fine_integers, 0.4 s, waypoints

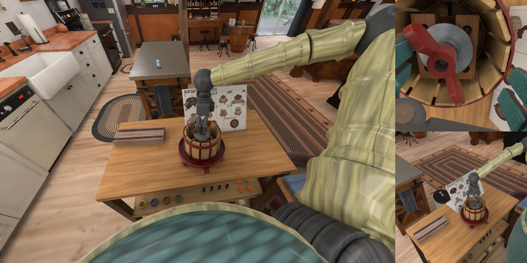R 606 -224 220, 1 0 -100, 90 -44 1, 112. Base. Camera 126 -28 706, 65 -23 -72, -33 -94 0
60605,-22445,21986,26615,16603,75,11200,0,0,0

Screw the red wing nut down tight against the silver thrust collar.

59316,-21752,21719,22993,21361,76,11200,7,0,3
